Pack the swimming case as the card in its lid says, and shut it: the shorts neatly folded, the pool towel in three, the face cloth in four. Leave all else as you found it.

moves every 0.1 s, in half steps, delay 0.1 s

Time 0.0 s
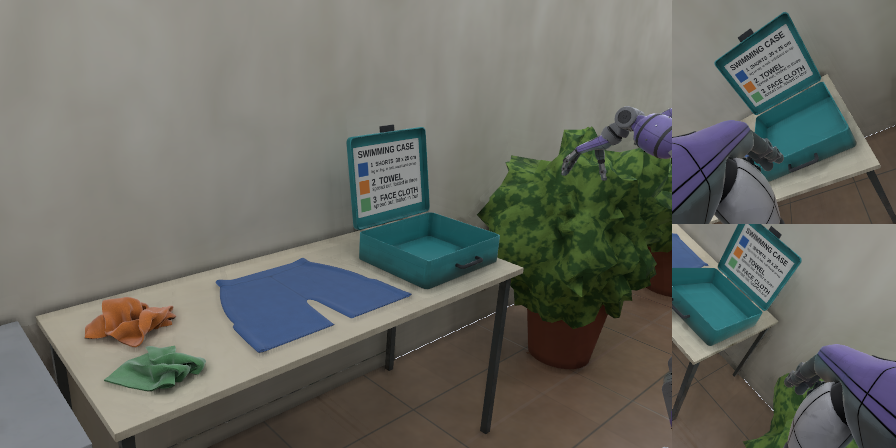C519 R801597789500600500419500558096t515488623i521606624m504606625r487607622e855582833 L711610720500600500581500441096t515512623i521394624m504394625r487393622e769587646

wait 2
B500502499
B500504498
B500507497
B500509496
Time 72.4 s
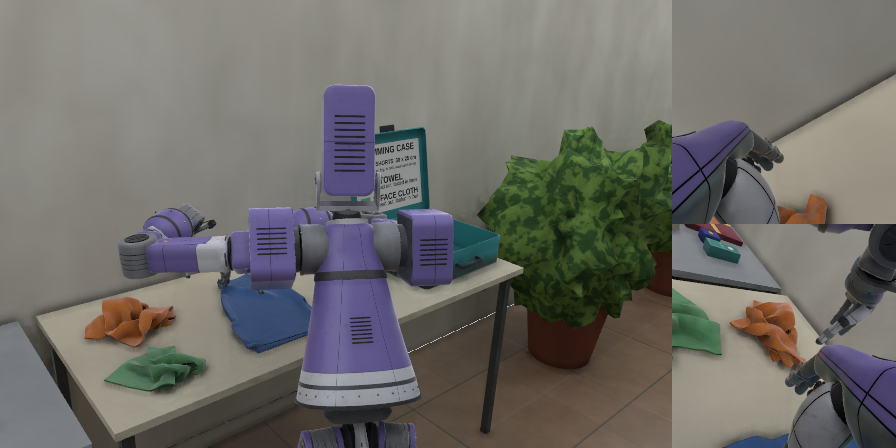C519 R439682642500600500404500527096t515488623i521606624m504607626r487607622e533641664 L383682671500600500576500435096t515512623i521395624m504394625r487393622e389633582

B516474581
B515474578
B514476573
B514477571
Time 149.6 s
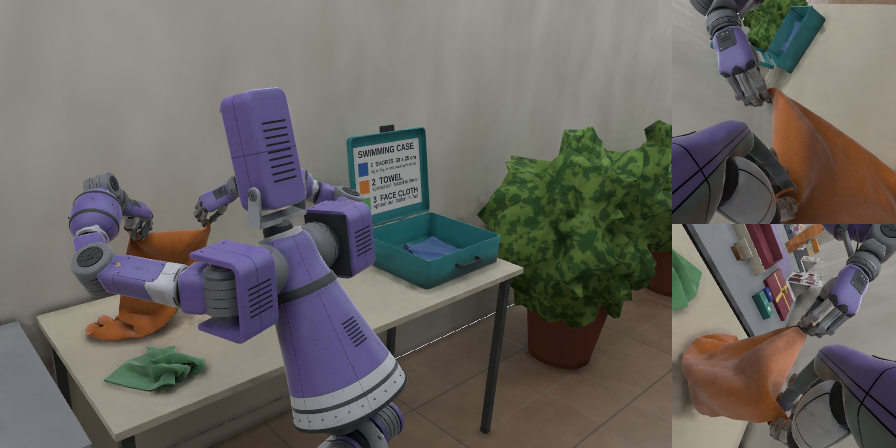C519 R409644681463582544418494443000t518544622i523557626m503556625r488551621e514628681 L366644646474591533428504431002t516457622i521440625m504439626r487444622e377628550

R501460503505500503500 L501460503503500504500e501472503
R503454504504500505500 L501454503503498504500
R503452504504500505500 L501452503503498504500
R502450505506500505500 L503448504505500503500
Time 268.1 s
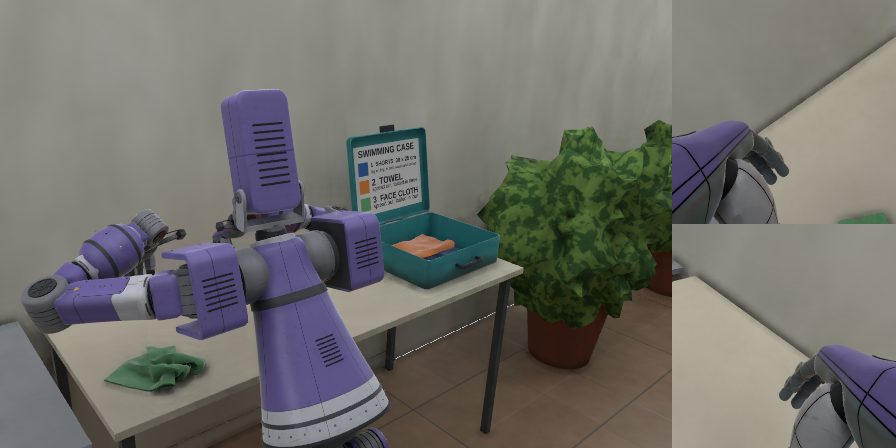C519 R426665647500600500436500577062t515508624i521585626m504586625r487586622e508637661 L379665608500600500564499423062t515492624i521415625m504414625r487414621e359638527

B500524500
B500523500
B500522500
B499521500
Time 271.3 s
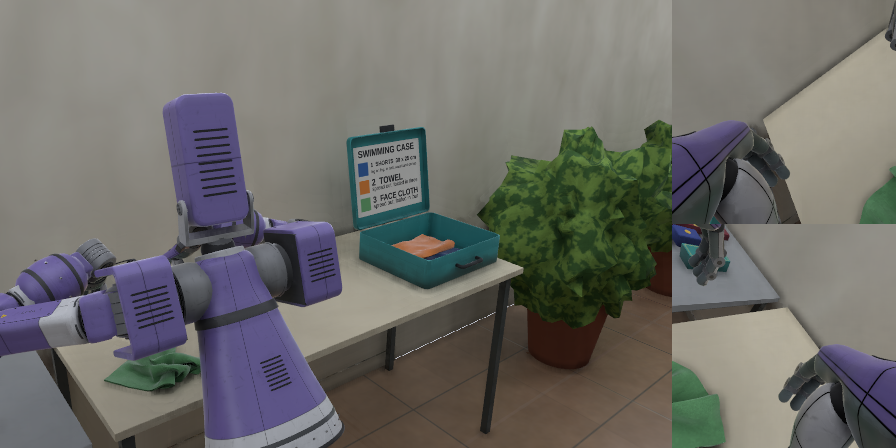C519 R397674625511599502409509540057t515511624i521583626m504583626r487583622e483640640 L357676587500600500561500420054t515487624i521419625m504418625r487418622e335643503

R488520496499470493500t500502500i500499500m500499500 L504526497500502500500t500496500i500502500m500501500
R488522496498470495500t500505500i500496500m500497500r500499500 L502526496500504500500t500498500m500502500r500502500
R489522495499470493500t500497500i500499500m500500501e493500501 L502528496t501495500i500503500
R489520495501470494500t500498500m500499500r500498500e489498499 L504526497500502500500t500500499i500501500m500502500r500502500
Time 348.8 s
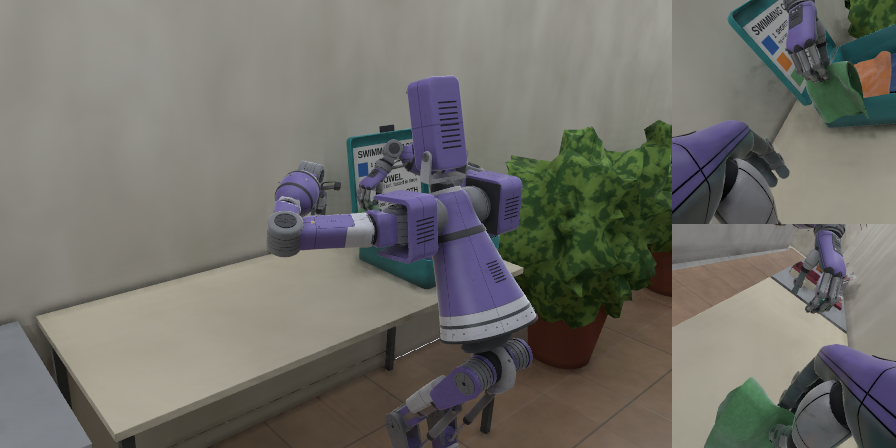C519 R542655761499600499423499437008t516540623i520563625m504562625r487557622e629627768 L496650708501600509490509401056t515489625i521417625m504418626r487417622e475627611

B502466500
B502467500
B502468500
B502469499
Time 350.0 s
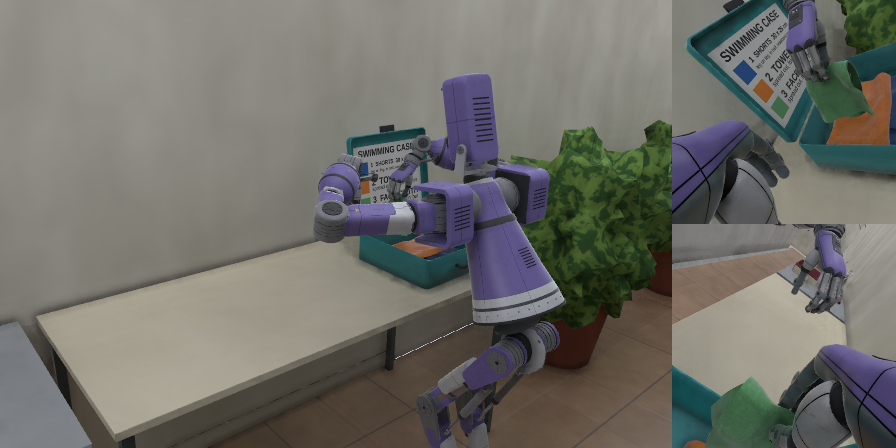C519 R571655787499600499423499437008t516540623i520563625m504562625r487557622e658627794 L526650734501600509490509401056t515489625i521417625m504418626r487417622e504627637

B501479500
B501480500
B501482500
B501484500
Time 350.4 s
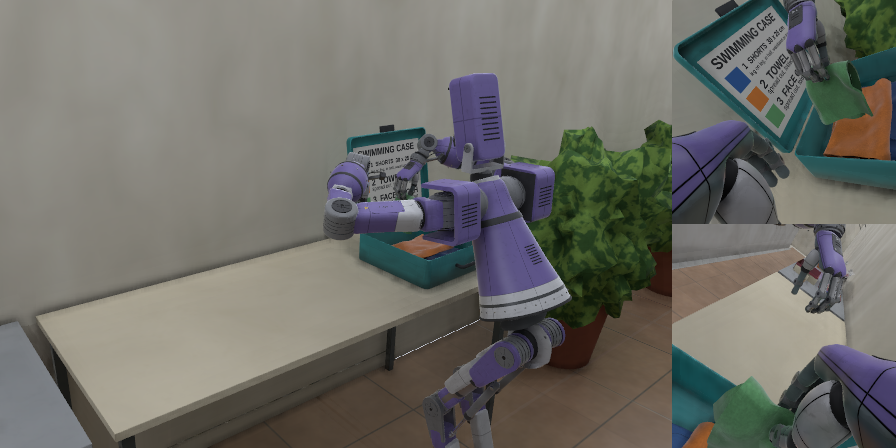C519 R578655793499600499423499437008t516540623i520563625m504562625r487557622e664627801 L532650740501600509490509401056t515489625i521417625m504418626r487417622e511627643

B501485500
B501487500
B501489500
B501490500
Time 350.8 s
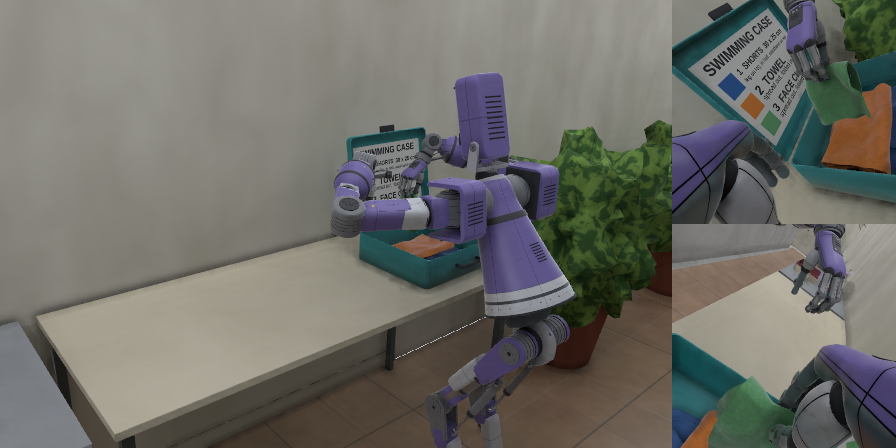C519 R582655797499600499423499437008t516540623i520563625m504562625r487557622e669627805 L537650744501600509490509401056t515489625i521417625m504418626r487417622e516627647

B501491500
B500492500
B500494500
B500495500
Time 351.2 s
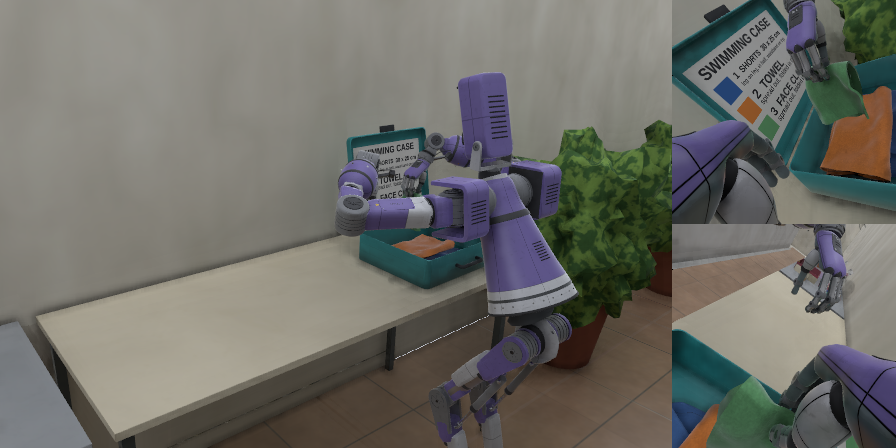C519 R585655800499600499423499437008t516540623i520563625m504562625r487557622e672627808 L540650747501600509490509401056t515489625i521417625m504418626r487417622e519627650

hold
B500498500
hold
hold
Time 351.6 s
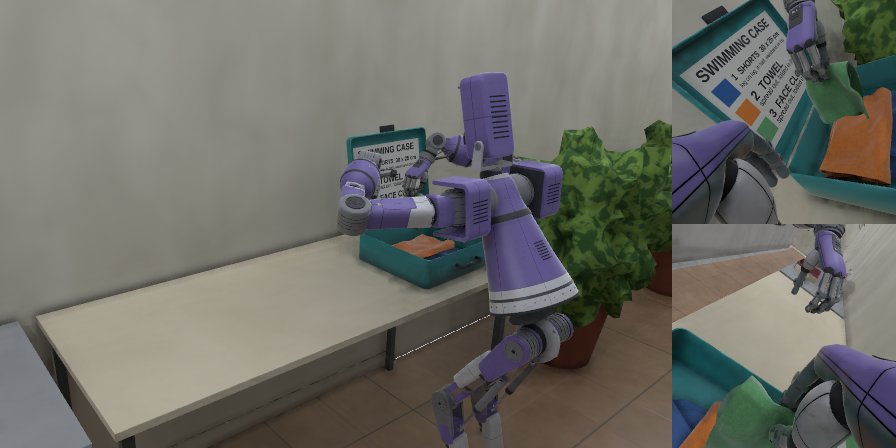C519 R586655801499600499423499437008t516540623i520563625m504562625r487557622e673627809 L541650748501600509490509401056t515489625i521417625m504418626r487417622e520627651

hold
hold
hold
hold
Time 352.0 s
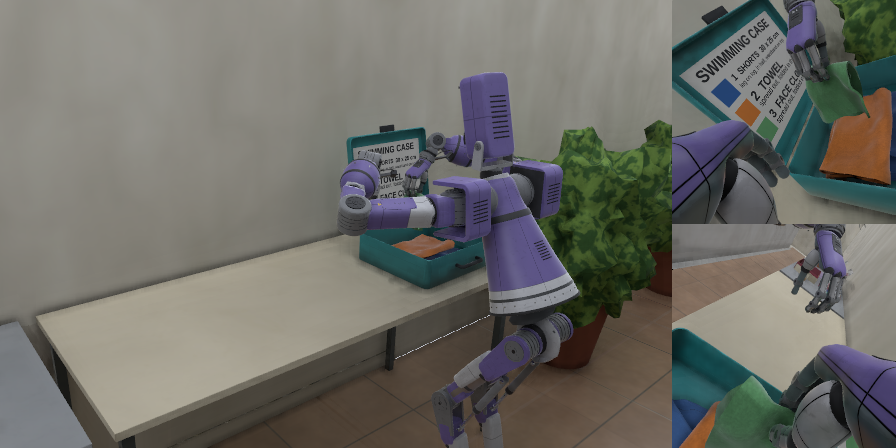C519 R586655801499600499423499437008t516540623i520563625m504562625r487557622e673627809 L541650748501600509490509401056t515489625i521417625m504418626r487417622e520627651

hold
hold
hold
hold
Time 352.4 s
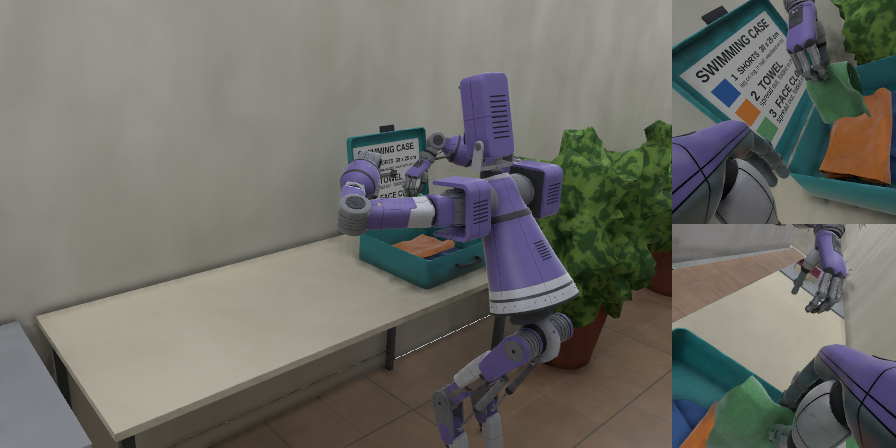C519 R586655801499600499423499437008t516540623i520563625m504562625r487557622e673627809 L541650748501600509490509401056t515489625i521417625m504418626r487417622e520627651

hold
hold
hold
hold
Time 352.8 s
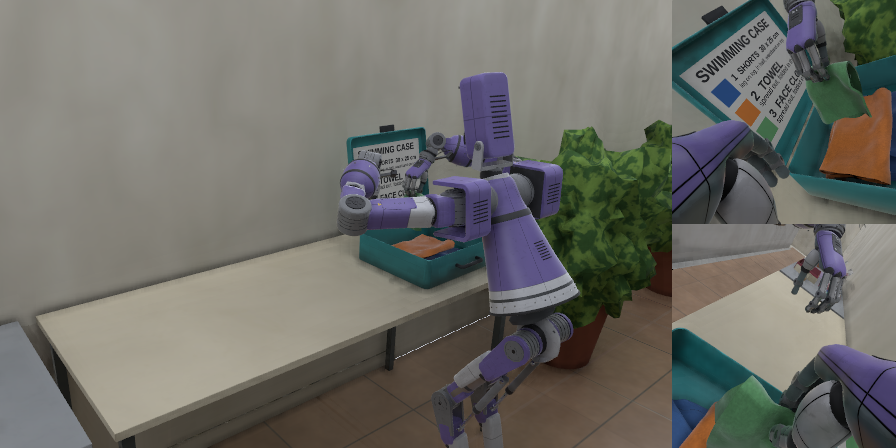C519 R586655801499600499423499437008t516540623i520563625m504562625r487557622e673627809 L541650748501600509490509401056t515489625i521417625m504418626r487417622e520627651

hold
hold
hold
hold
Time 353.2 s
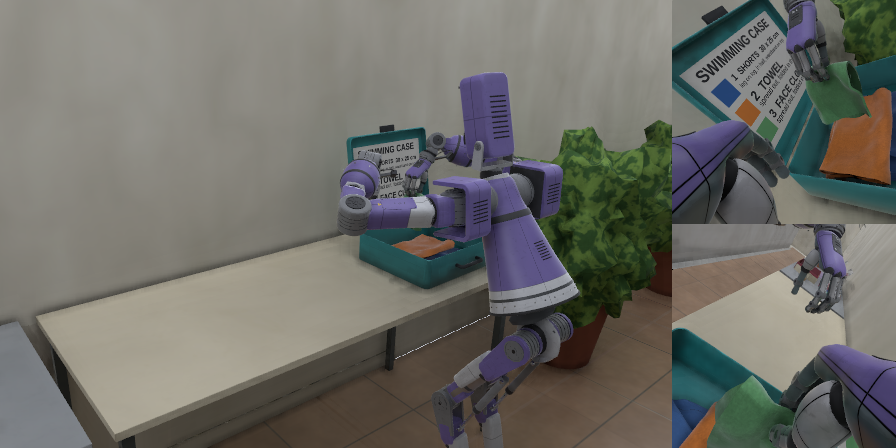C519 R586655801499600499423499437008t516540623i520563625m504562625r487557622e673627809 L541650748501600509490509401056t515489625i521417625m504418626r487417622e520627651

hold
hold
hold
hold
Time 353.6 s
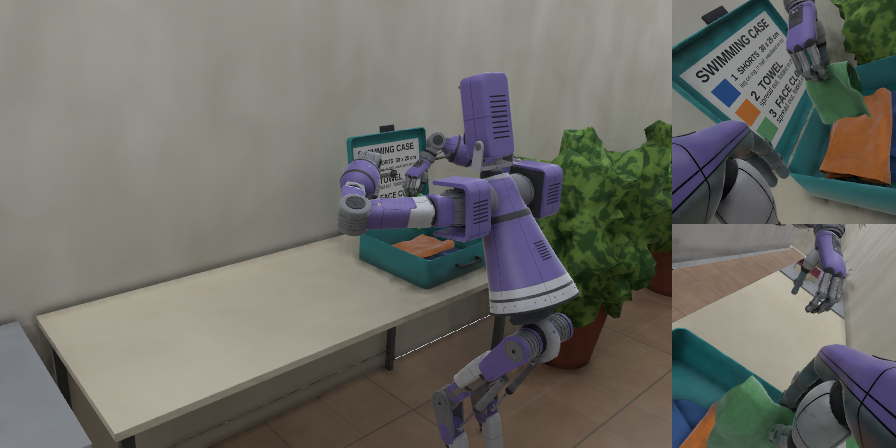C519 R586655801499600499423499437008t516540623i520563625m504562625r487557622e673627809 L541650748501600509490509401056t515489625i521417625m504418626r487417622e520627651

hold
hold
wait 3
R519516516
R535532532
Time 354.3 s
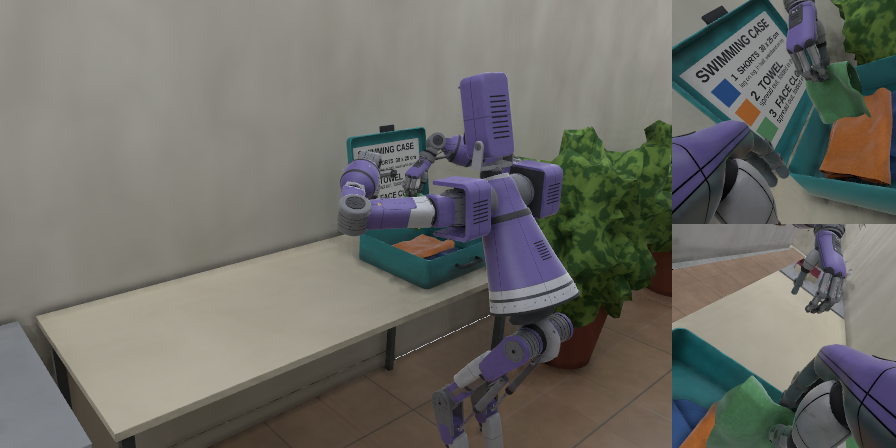C519 R586655801499600499423499437008t516540623i520563625m504562625r487557622e673627809 L541650748501600509490509401056t515489625i521417625m504418626r487417622e520627651

R544540541
R543538540
R543540540501500498500
R542538537
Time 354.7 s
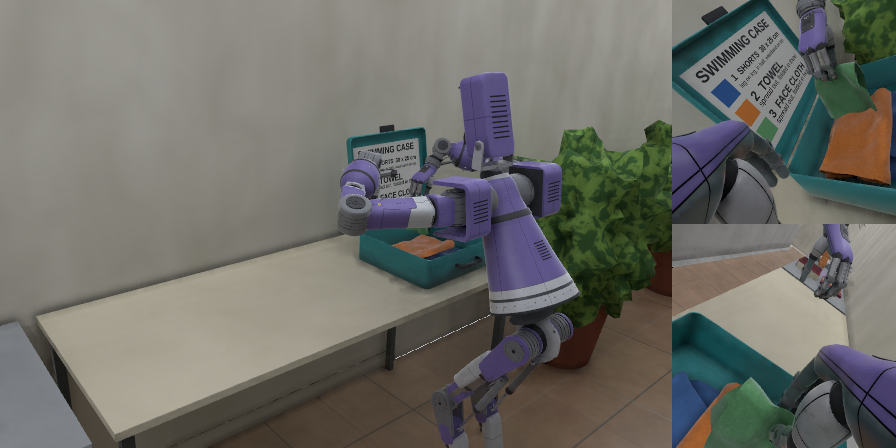C519 R595663809499600499422498437008t516540623i520563625m504562625r487557622e681631808 L541650748501600509490509401056t515489625i521417625m504418626r487417622e520627651

R543540538501502498500
R543540540e530508493
R543540540e525504495
R538540535501500498500
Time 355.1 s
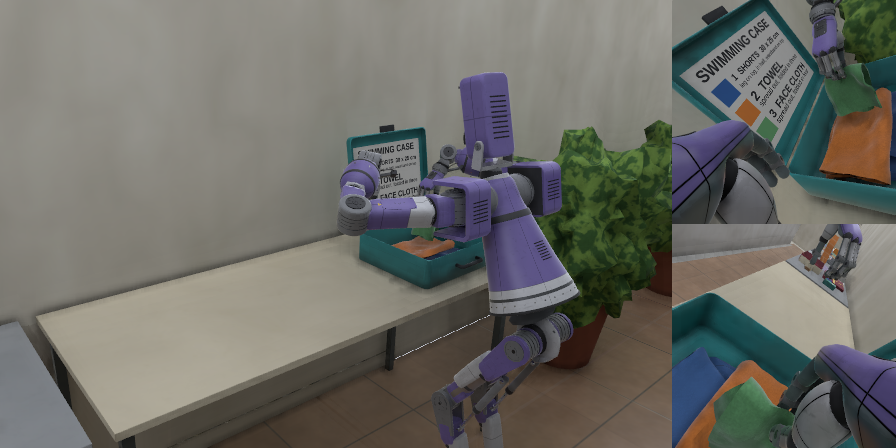C519 R604671817500600500422499437008t516540623i520563625m504562625r487557622e687633807 L541650748501600509490509401056t515489625i521417625m504418626r487417622e520627651

R519550519
R500556500
R481544484
R470522476
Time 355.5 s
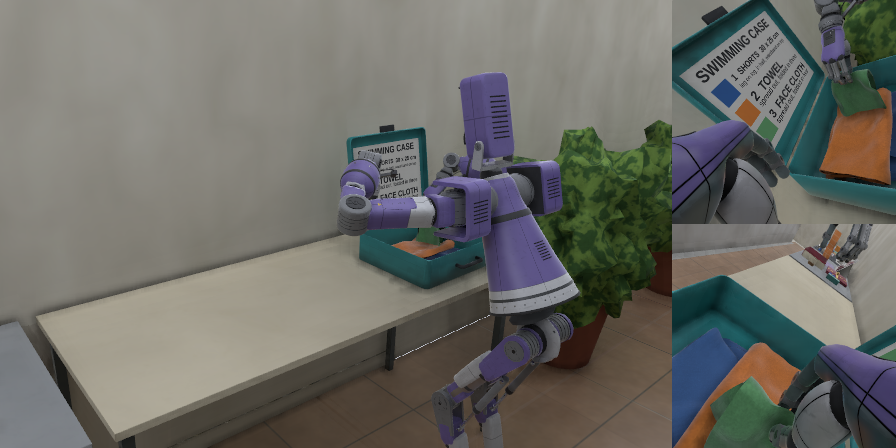C519 R609682821500600500422500437008t516540623i520563625m504562625r487557622e690637806 L541650748501600509490509401056t515489625i521417625m504418626r487417622e520627651

R464512473
R467512472
R468516475503500499500
R468522475
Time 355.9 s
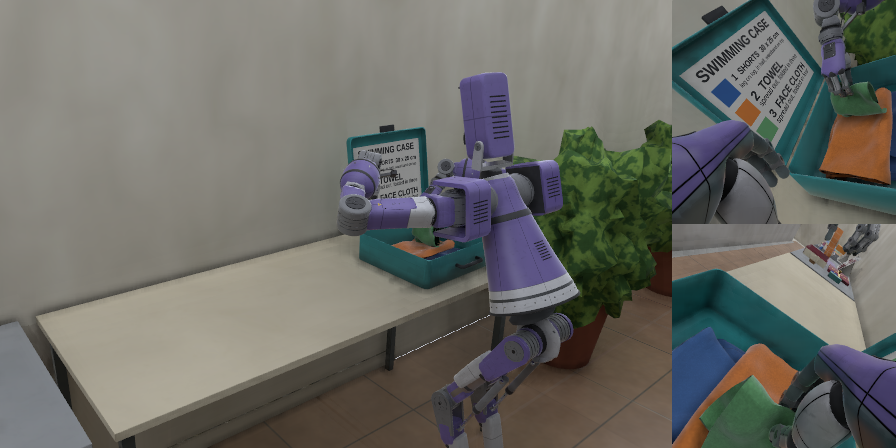C519 R602686816501600500422501437008t516540623i520563625m504562625r487557622e686639806 L541650748501600509490509401056t515489625i521417625m504418626r487417622e520627651

R470526476502500496500e479504502
R472526476502500496500i500480493
R471524478504500497500
R472528476504500497500t503527487
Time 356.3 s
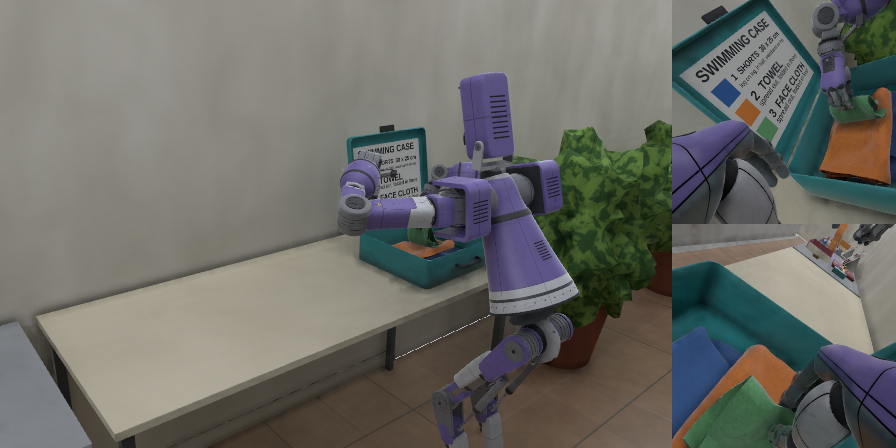C519 R596691811503600502422503437008t516540623i520562625m504562625r487557622e681640807 L541650748501600509490509401056t515489625i521417625m504418626r487417622e520627651

R473526477505500496500i500480492
R473524477505500496500m500490496
R473524477505500496500
R473524477505500494500
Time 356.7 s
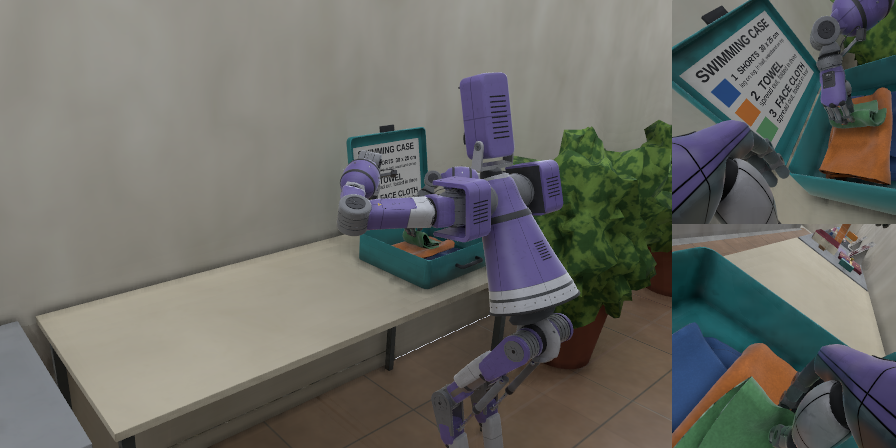C519 R590697806506600505423508437008t516539623i519562626m504562625r487557622e675643807 L541650748501600509490509401056t515489625i521417625m504418626r487417622e520627651

R472524479505500494500m501490496
R472522479505502494500
R476520481505502494500
R480516483505500494500r500498500
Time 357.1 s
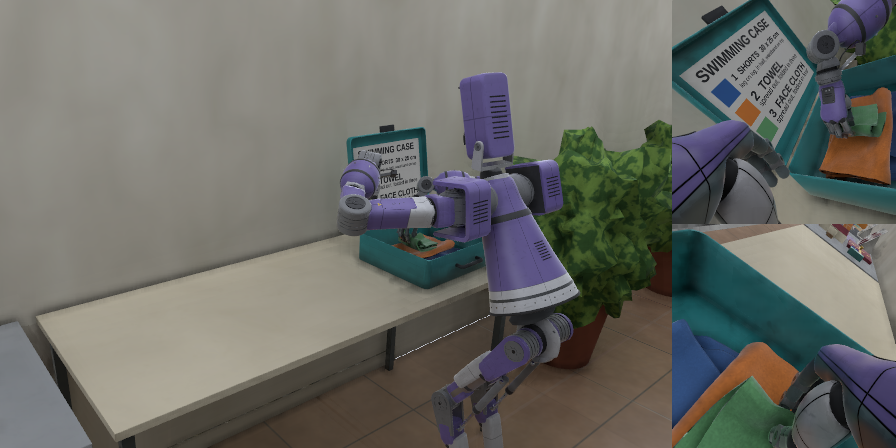C519 R584702802511599508423514438007t516539623i519562625m503561625r487557622e668645806 L541650748501600509490509401056t515489625i521417625m504418626r487417622e520627651

R481514484505500494500e471494499
R482512486505500494500
R488508492505500496500
hold
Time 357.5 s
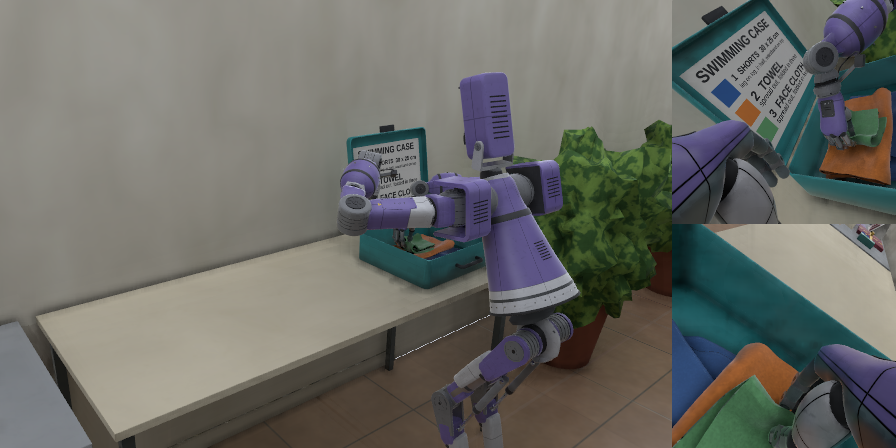C519 R580705798516598512424520439007t516539623i519561625m504561625r487555622e662644806 L541650748501600509490509401056t515489625i521417625m504418626r487417622e520627651

hold
Rt503529486
Rt503526488i501482493m501492496
R497500496499500502500t502521491i501485495m501493497
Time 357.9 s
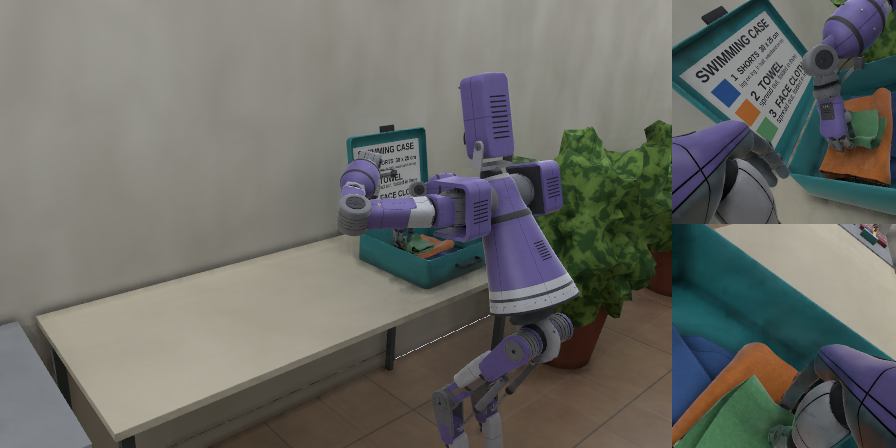C519 R580705798517598513424521439007t516538623i519561625m504561625r487555622e661644806 L541650748501600509490509401056t515489625i521417625m504418626r487417622e520627651

R496500495t501519492i500486495m501494497
R494500495499500502500t500514495i499489497m500496498r500501499
R494500495496500503500t499503499i500496499m500499500r500505499
R495502493t499491501i500503500m500504500r500510500
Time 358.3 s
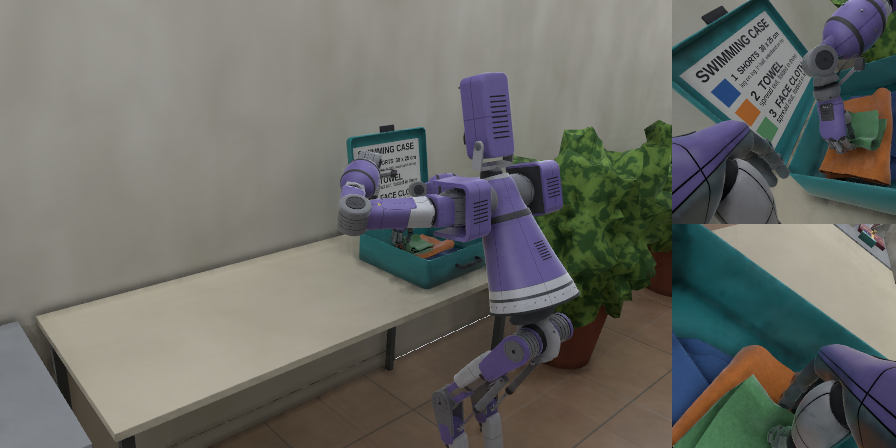C519 R578705797515598512423520439009t516538624i520561626m504561625r487556622e661644806 L541650748501600509490509401056t515489625i521417625m504418626r487417622e520627651

R495502493499500502500t499494500i500500499m500501500r500506500
R495502493499500502500t499489501i500506500m500507500r500508500
R496500495498500504500t499494500i500502500m500502500r500502500
R496500495t499491500i500507500m500506500r500507500
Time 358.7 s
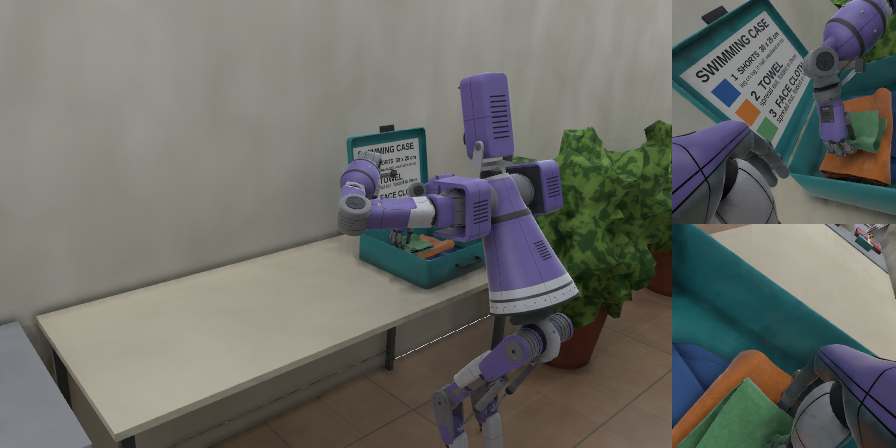C519 R577706796514598511423517439022t515528624i521565625m504565625r487565622e660645805 L541650748501600509490509401056t515489625i521417625m504418626r487417622e520627651

R494500495499500502500t500499500i500501500m500501500r500502500
R491500491497500501500t500495500i500507500m500506500r500507500
R489500490496500503500t500499500i500502500m500503500r500502500
R488498487t500495500i500506500m500506500r500506500
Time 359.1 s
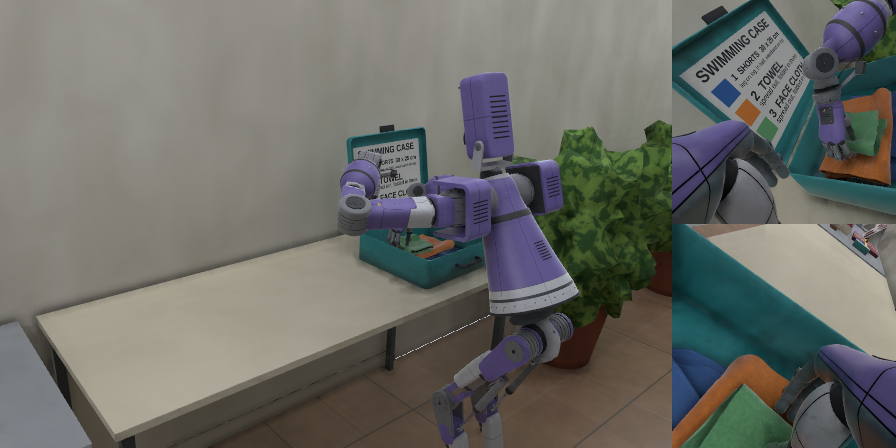C519 R576706794512599509423516438032t515523624i521570626m504570625r487571622e660646805 L541650748501600509490509401056t515489625i521417625m504418626r487417622e520627651

R488498487t500499500i500501500m500502500r500501500
R488498487499500502500t500497500i500504500m500504500r500504500
R490498488i500502500m500502500r500501500
R490498488499500502500t501497500i500503500m500503500r500503500
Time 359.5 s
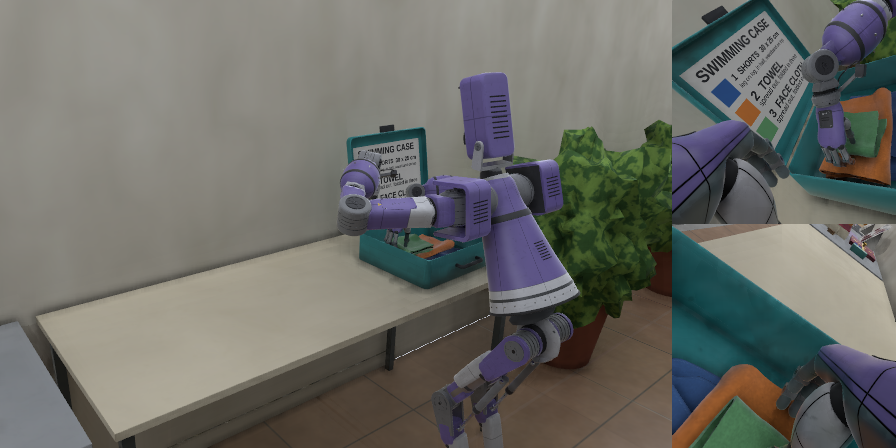C519 R573705791511599508423514438039t514520624i521574626m504574625r487575622e658646805 L541650748501600509490509401056t515489625i521417625m504418626r487417622e520627651

R489496490498500504500m500501500
R490480488495500504500
R495460488495500506500
R505450496496504507500
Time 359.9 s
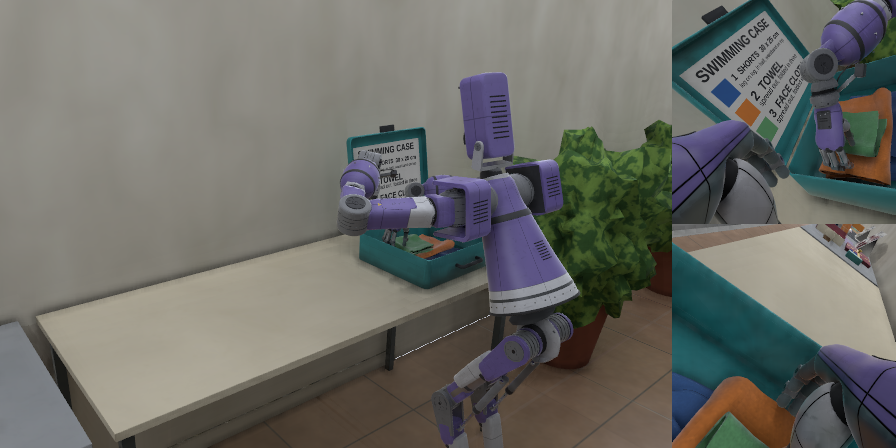C519 R571702789508599506422510438044t515518624i521576626m504576625r487577622e657647805 L541650748501600509490509401056t515489625i521417625m504418626r487417622e520627651

R515450501497508505500
R521450504495512504500e533474510
R521448504495512504500
R521448504495512504500
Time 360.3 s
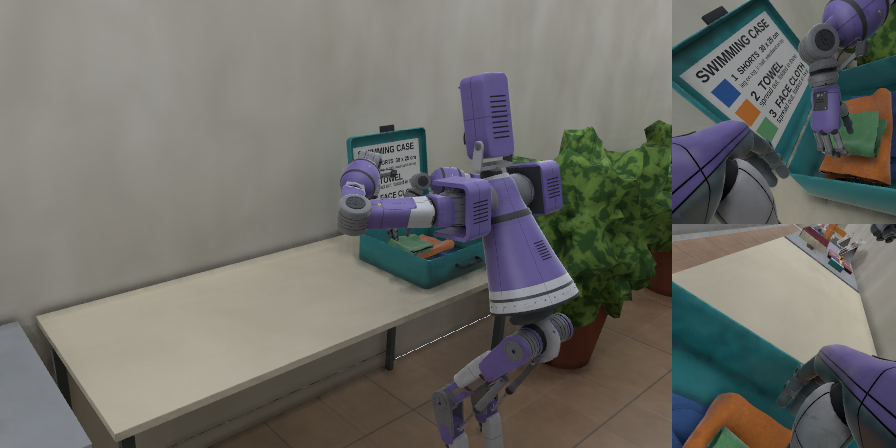C519 R574691789504600503418505443044t515518624i521576626m504576625r487577622e663642806 L541650748501600509490509401056t515489625i521417625m504418626r487417622e520627651

R521450504495512504500
R520448506497512505500
R520450506498510504500
R513470502497506501500
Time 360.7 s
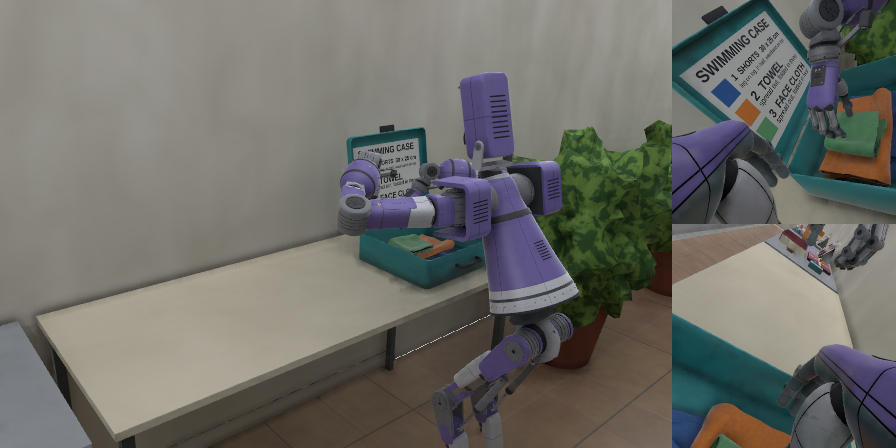C519 R578680790500600501413501450044t515518624i521576626m504576625r487577622e670638808 L541650748501600509490509401056t515489625i521417625m504418626r487417622e520627651

hold
hold
hold
R504464509500514504500
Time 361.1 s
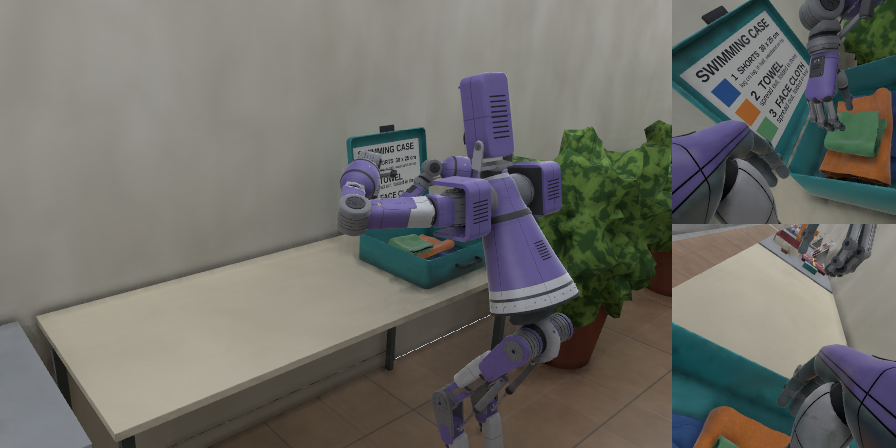C519 R579677790500600500412500452044t515518624i521576626m504576625r487577622e672637808 L541650748501600509490509401056t515489625i521417625m504418626r487417622e520627651

R506426519499530506500e529460504
R506410523499536506500
R506412523499536506500
R506412523498534508500
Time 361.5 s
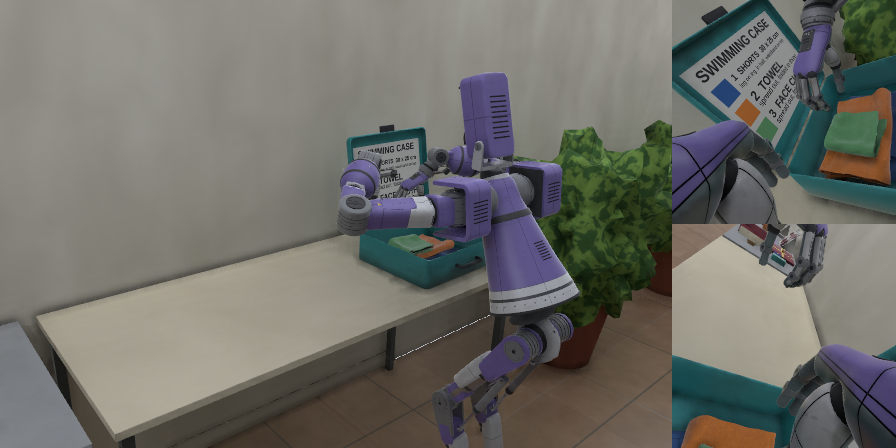C519 R580663793496600500404496471044t515518624i521576626m504576625r487577622e676630808 L541650748501600509490509401056t515489625i521417625m504418626r487417622e520627651

R507412522498534508500
R507412522498536508500
R507410522499536506500
R505414525499534506500e506458496
